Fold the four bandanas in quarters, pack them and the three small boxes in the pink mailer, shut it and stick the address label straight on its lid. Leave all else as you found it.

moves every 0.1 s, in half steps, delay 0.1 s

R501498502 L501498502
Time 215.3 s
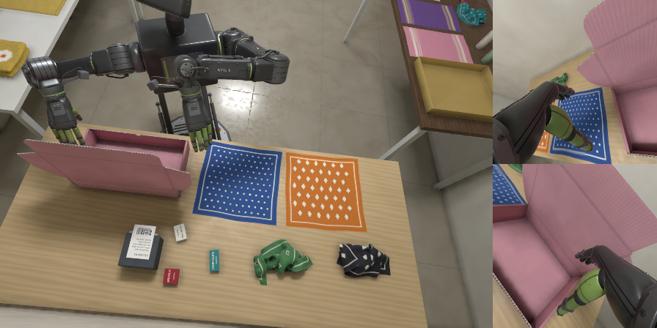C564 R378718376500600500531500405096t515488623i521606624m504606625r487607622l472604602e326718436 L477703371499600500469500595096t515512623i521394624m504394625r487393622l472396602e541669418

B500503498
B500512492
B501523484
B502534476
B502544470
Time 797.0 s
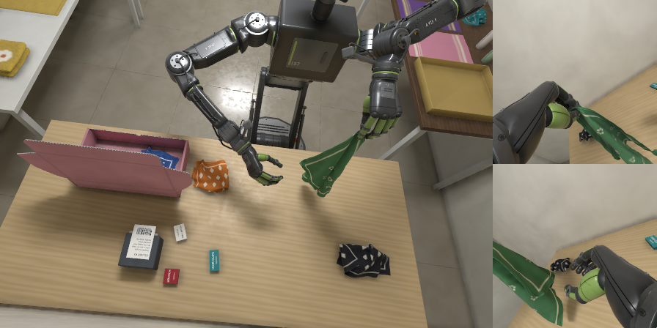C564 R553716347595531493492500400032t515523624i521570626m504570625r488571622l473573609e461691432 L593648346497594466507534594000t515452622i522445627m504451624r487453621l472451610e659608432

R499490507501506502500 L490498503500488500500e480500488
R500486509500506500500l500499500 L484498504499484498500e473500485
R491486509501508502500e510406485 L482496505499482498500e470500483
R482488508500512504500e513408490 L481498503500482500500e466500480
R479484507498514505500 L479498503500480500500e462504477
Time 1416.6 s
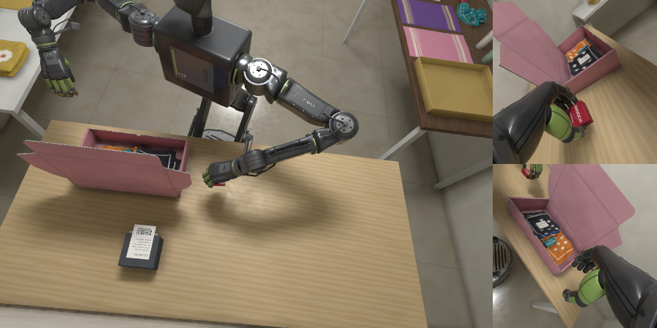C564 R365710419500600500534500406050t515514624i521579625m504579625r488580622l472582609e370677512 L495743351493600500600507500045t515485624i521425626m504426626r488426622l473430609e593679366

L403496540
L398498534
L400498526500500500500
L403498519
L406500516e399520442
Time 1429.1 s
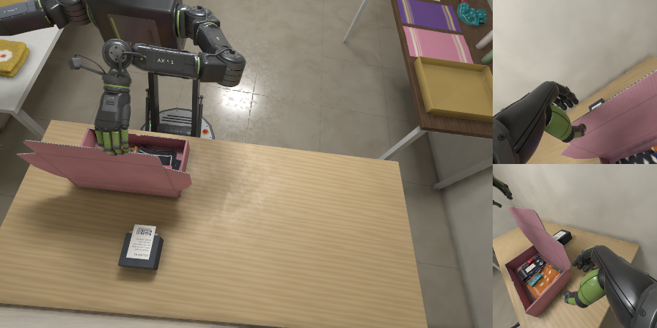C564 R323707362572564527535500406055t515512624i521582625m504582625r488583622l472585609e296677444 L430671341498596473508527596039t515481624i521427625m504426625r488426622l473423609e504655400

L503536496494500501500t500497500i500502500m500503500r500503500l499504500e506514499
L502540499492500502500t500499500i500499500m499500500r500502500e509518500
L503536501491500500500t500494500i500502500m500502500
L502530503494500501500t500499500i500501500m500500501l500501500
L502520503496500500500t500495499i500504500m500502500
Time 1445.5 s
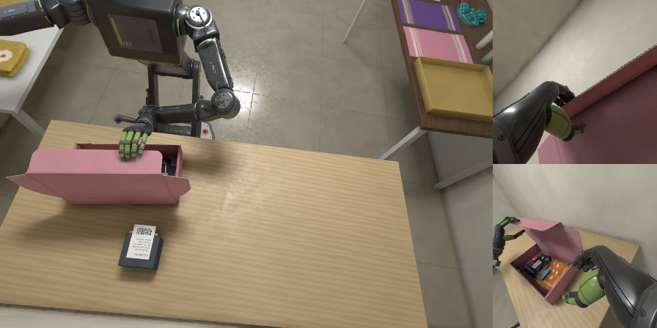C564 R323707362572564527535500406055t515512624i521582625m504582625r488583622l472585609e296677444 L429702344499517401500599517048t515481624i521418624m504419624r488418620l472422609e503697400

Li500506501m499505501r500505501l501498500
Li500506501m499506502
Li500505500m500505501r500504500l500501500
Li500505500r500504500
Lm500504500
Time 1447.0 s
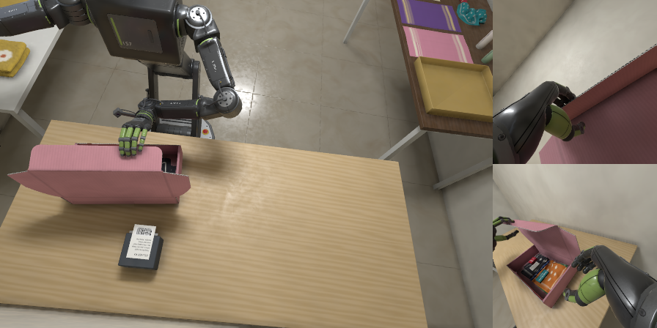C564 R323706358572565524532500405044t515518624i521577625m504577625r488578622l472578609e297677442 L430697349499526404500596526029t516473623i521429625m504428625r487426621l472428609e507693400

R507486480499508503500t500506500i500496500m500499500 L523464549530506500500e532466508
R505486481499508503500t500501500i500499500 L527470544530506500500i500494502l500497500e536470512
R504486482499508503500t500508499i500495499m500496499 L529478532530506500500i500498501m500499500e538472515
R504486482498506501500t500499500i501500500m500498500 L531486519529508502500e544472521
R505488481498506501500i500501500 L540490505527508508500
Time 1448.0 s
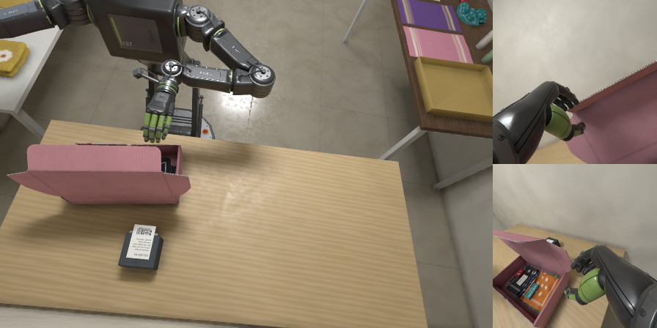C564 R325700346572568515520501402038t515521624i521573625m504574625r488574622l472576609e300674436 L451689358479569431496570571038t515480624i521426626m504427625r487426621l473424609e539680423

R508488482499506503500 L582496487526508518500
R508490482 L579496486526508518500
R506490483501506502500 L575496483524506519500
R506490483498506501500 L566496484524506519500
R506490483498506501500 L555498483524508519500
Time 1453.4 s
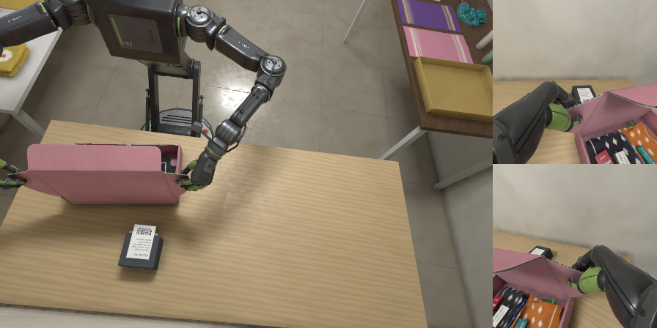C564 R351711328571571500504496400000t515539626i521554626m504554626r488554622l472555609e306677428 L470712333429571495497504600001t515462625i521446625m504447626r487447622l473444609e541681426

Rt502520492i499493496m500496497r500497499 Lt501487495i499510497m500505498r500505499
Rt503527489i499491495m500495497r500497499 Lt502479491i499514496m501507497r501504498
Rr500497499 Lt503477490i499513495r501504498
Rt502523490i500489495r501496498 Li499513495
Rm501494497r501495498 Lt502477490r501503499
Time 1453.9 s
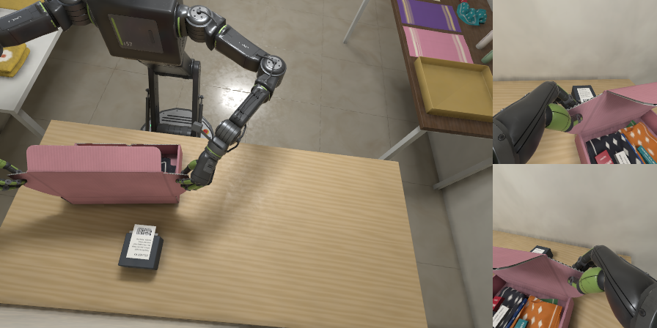C564 R351712328571571500504496400000t515541624i522554625m504554625r487553622l472551609e306677428 L470712333429571495497504600000t516461624i522448626m505449625r488450622l473451609e541681426

hold
Rr501496498
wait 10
R499494503
hold
hold
Li498514494m500505498r500504498
hold
R501496502500502500500 L499496503500498500500
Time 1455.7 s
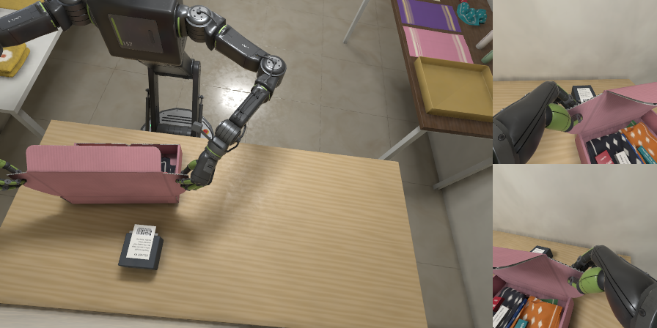C564 R351711328571571500504496400000t515541624i522554625m504554625r488553622l472551609e306677428 L470712333429571495497504600000t516461624i521448626m505449625r487450622l473451609e541681426

R500496504500506500500 L500498504500494500500
R499498507499510498500 L501498506500490500500
R499498510499516498500 L499498507500486500500
R500496512500520500500 L500498509500482500500
R501496513500522500500e485474522 L500498509500480500500
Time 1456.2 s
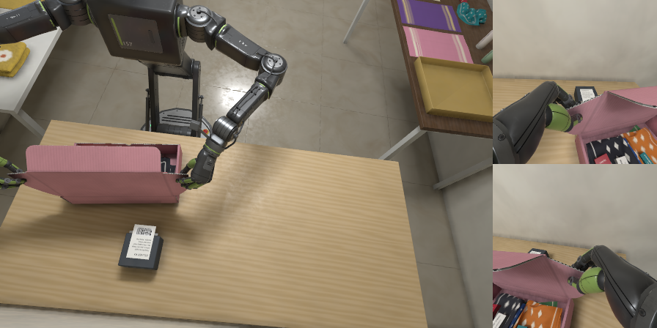C564 R351712330570571492493496400000t515541624i522554625m504554625r488554622l472551609e303675432 L470712333430570487486504599000t515461624i521449626m505448625r487449622l473451609e542680428

R502496512499524498500e487470518 L500498509500480500500
R502496512499522498500e490468519 L500498509501480502500
R501496513500522500500 L499500510501480502500
R501496513500522500500 L499500510500480500500m500504498r501506497
R501496513499522498500 L499500510501480502500
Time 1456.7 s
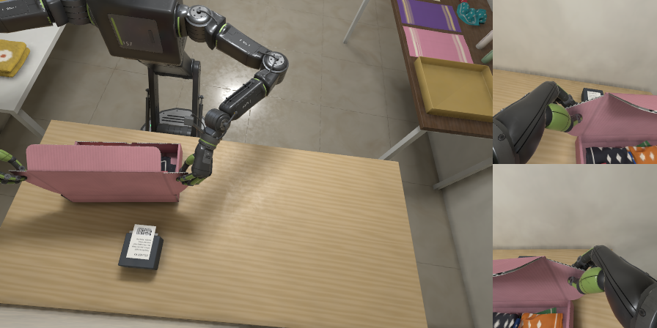C564 R351712332568570479474496403000t515541624i522554625m504555625r488555622l472551609e300667437 L470712335433570476470504595000t515461624i521449626m505448626r487448622l473451609e543680429

R502496515501522497500i498490496r501493497e502464508 L499500510501480502500
R504496516501520497500e498486508 L499500510501482502500e498498497
R504498516501520497500e493508508 L499500510501484502500t503478491i499512495r502508496
R503500514501518497500r501492496e490520510 L499500510501486502500
R503498514501518497500t504522491 L497500511500486500500
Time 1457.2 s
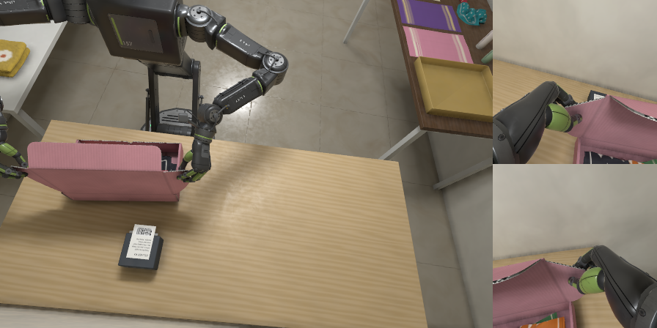C564 R352712335563569466456496410000t514541624i520553625m504555626r488557623l472551609e299662441 L469712336437569464454504589000t515462624i521450625m504448626r487447623l473451609e543681429

R505496513500518500500 L496500509500486500500
R505496513500518500500 L496500509501486502500
R506498515501516497500 L496500509501486502500
R506498515501516497500 L496500509501486502500
R506498515499518498500 L496500509501486502500
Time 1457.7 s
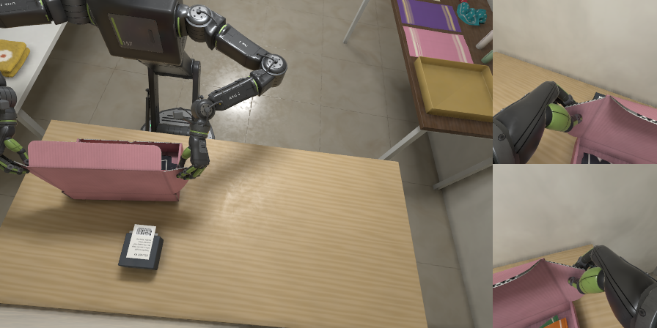C564 R352712338558569457443496418000t514541624i520553625m504555626r488557622l472551609e297666443 L469712338442569456443504582000t515462624i522450625m504448626r487447623l473451609e542682427

R508496514499518498500 L496500509501486502500
R508498514502516499500i500491497 L496500509501486502500
R508498514502514499500 L496500509501488502500
R508498514499514498500 L495500507500488500500
R508498514499516498500 L495500507500488500500
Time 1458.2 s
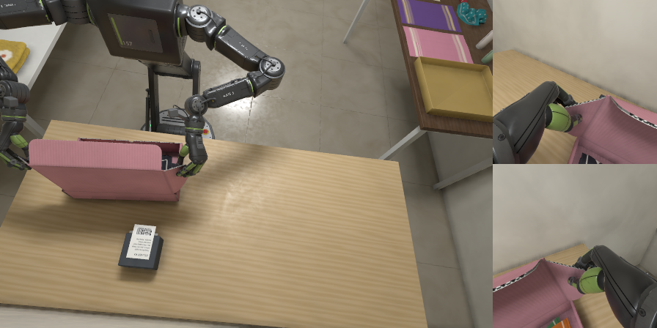C564 R353712342551568448431496427000t514541624i521554625m504555626r488557622l472551609e297668442 L468712340448569449433504574000t515462624i522450625m504448626r487447623l473451609e540683425

R510498513502514499500 L495500507501488502500
R510498513502514499500 L495500507501488502500
R510496513499514498500 L495500507501488502500
R510498513499514498500e510494485 L495498507501488502500t504478491
R510498513500514500500 L493498508501490502500
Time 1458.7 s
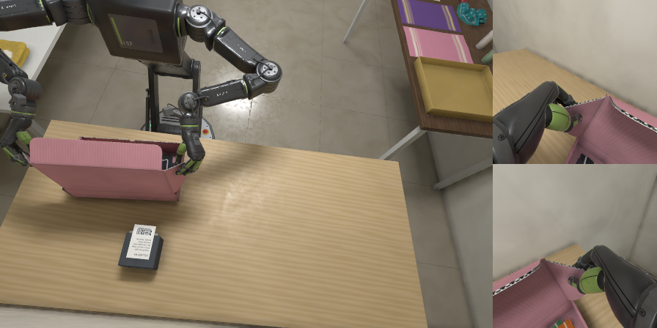C564 R355712344544568441422497438000t515542624i521554625m504555626r488556622l472551609e298668440 L467712341453568444425503566000t515462624i522450625m504448626r487447622l473451609e537684422

R511498512502514499500 L493498508500490500500
R511498512502514499500 L495498507500488500500e486498483
R511498512500512500500t505521491i499490495m500492496r500493497 L494498506501488502500e486496483
R509496511499510498500 L494498506501492502500
R507498508499508498500 L496498505500494500500
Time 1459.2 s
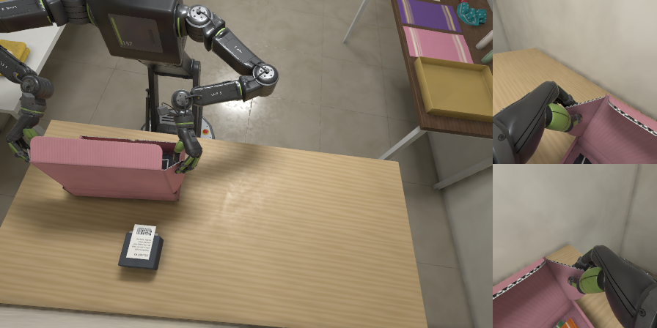C564 R356712347537568437415497447000t515542624i521554625m504555625r487555621l472551609e301667436 L466712342458568440419503559000t515462624i522450626m504448626r487447622l473451609e534684418

R505498504
hold
R502496503502500499500 L498498501501500502500
hold
Lt504478491m500504499r502509496
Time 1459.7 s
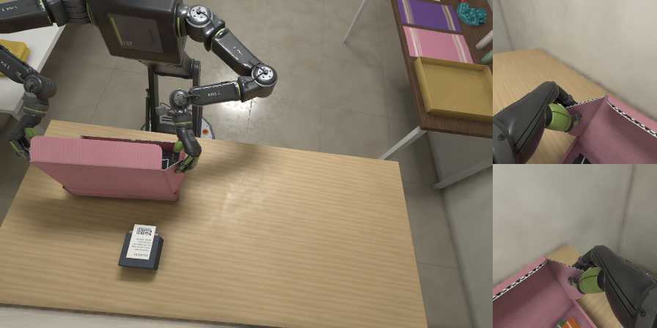C564 R357712347536568436414498449000t515542624i521554625m504555625r487555621l472551609e301667436 L466712342459569440419502558000t515462624i522450626m504448626r487447622l473451609e534684417

R501498502
Rt504519492i499491497m501493497 Lt504479492m500503499
R505498504500504500500t503517493i500492497m501494497r501495498 L496500505500496500500t504482493i498510496r501507496
R508498510500508500500t503515494i500493497 L495500507500494500500t503484494i498509496m500502499
R509498511499510498500t503513495i500493497 L495500507501494502500t503485494
R511496512499510498500i499494498m500495498r501496498 L495498507499492503500t503486495i500508496m500501499r501506497
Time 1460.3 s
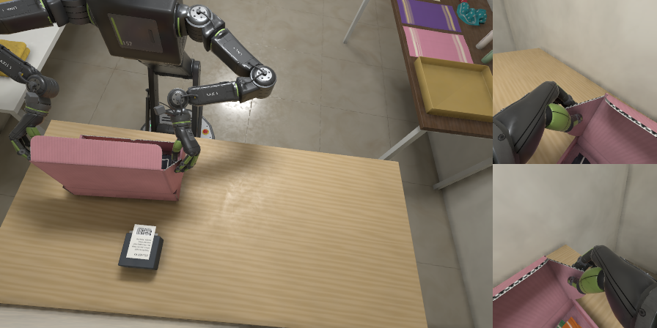C564 R357712348534568435412497452000t515541624i521554625m504554625r488554621l472551609e302667435 L466712343461569439417503556000t515462624i520449626m504448626r488448622l473451609e533684416

R513496511500510500500t502512496 L493498508498492501500t503487496i500508497r501505497
R513498511500510500500t502511496 L491498509500492500500t503488496
R513500511499510498500r500498499 L490498508501492502500r501504498
R513498511501510497500 L490498508501492502500m500502499
R515498510502510499500m500496498 L490498508500492500500r500503498
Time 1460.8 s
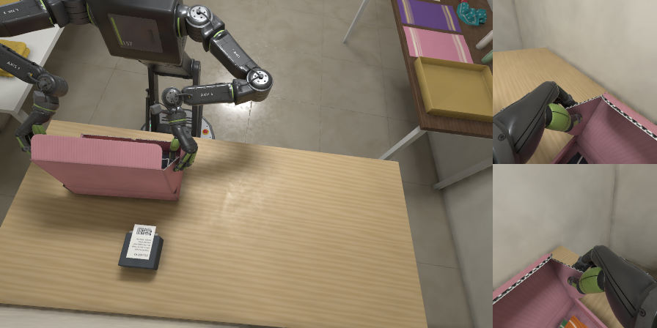C564 R359712350527568432408498461000t515541624i520555626m504554625r488553620l472551609e305667430 L464712344465568436413502549000t516461624i521448626m504447626r488448621l473451609e529685413

R515498510500510500500t502510497 L490498508500492500500t502489497
R515496510500508500500e515510482 L490498506500492500500
R517496509499508498500r500502501e515514482 L487498505500494500500
R516498507499508498500e519510480 L487498505500494500500
R517496506500506500500e517506481 L487500505501494502500t502490496r501501500e483496486
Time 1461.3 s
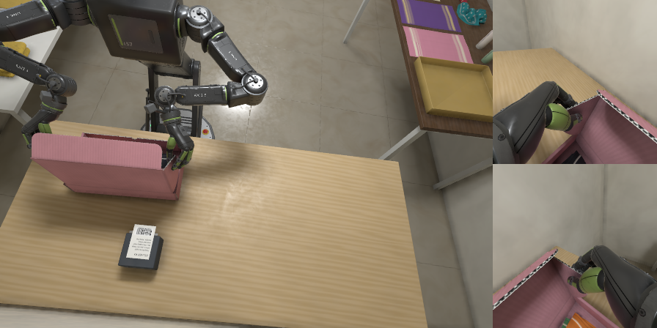C564 R362712352521568429405499470000t516542625i520557626m504554625r488554621l472551609e309669425 L462712345470568433410502543000t516461625i520447626m504447626r488449620l473451609e524687409

R517498506500506500500e517504481 L487500505501494502500
R516498505500506500500 L487500505500496500500
R516498505500506500500t499509497 L486500503500496500500i500512496r499498501
R517496506500506500500 L486498503500496500500
R516498505499504498500 L487500505500496500500
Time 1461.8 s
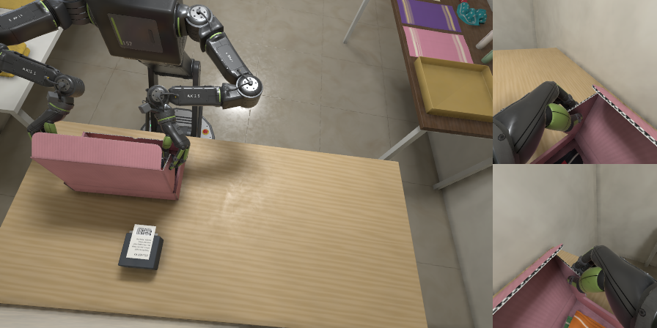C564 R365712353516568428403498477000t517542624i520559626m504554625r488555621l472551609e313669421 L459712346473568432407502538000t517461624i522446627m504448626r488448621l473451609e520686406

R515498503499502498500 L489500504
hold
R510498501 Lt498490497i498513495m500500501
Rt497508497m500496499 Lt497491497m500503499
hold
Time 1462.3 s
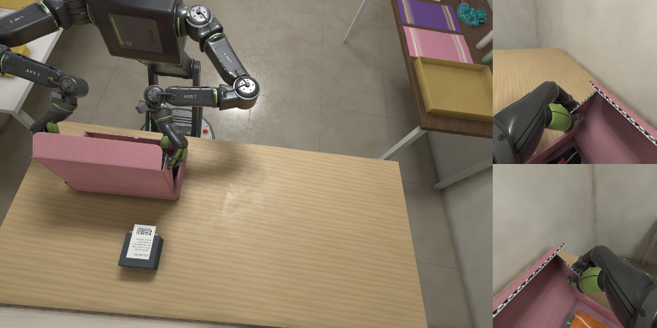C564 R366712353514568428402498479000t517543624i520559627m504555625r488555621l472551609e315670419 L458712346475568431407502536000t518461624i522445627m504449626r487448621l473451609e519687405

hold
R497498499500490500500t499504499i500494499m501498499 L501498502503508501500t499495499i499507498m500501500
R487498498502480499500t501500500i500499500m500500499 L509498500503516501500t501500500i500499500m500499500
R478496498503472501500t500498500i500502500m500502500r500502500l500502500 L518498499502524499500t500502500i500498500m500497500r500498500l500498500
R470494500503468501500t500496500i500504500m500504500r500505500l500505500 L524498503502530499500t500504500i500496500m500495500r500495500l499496500
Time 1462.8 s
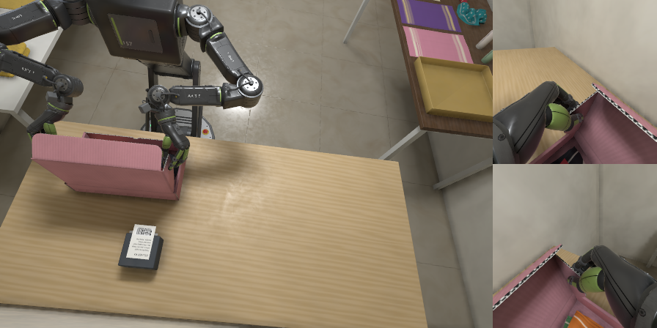C564 R364712353521568430405499470001t517542625i520560627m504556626r488555621l472551609e312670422 L459712345470569434410501543001t518462625i522444627m504448626r487448621l473451609e521686407

R467492502503470501500t499488500i500512500m500511500r500511500l500514500 L527496503503528501500t499510500i500489499m500486501r500489500l500487500
R467490507503476501500t499477500i500520498m500518500r500516500l499520501 L528490505503524501500t498521500i500478497m500476499r500479500l499476501
R471480518501482502500t499469500i500524498m501532498r500528501l499525502e464488554 L528476514502516499500t498530500i499475498m501468498r500474501l501474502
R474466528500488500500i501516499m501522499l498523500 L530462525500512500500t498522500i499479499m501482499l500477501
R476456534500490500500m500511499r500513500l501514499 L529456532500510500500t499512499i499489500m500489499r500487500l500483499
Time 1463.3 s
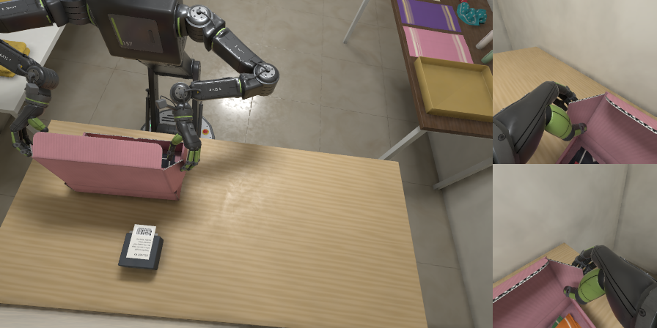C564 R357709355535570438414498449053t516515625i520584626m504583625r488580622l471578611e299668438 L466709348457570443421501561054t516487625i522419625m504417625r487422622l472424611e535683419

R476458536500490500500r500504499l502507498 L528458530500508500500i500496500m500498500r500493500
R478468526500488500500l502504499 L525468520497512499500l500495499
R479484512498484501500 L524484510496518500500
R478494501494476501500 L522494499495524498500
R476500497492472502500 L524498494492528498500
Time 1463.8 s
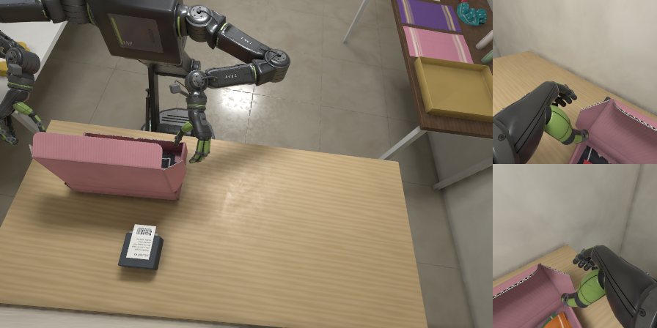C564 R351701361543569442421497438066t515507625i521588626m504588625r488588621l472590609e292668453 L473701353450569448430502571066t515494624i521412625m504413625r487413622l472411609e544679431

R475500496490470503500 L523500492490530499500
R476500495490468503500 L523498492489532501500
R477500492490468503500 L521498488489532501500
R478500489490468503500 L520500487490532499500
R479500487490468503500 L519500485490532499500
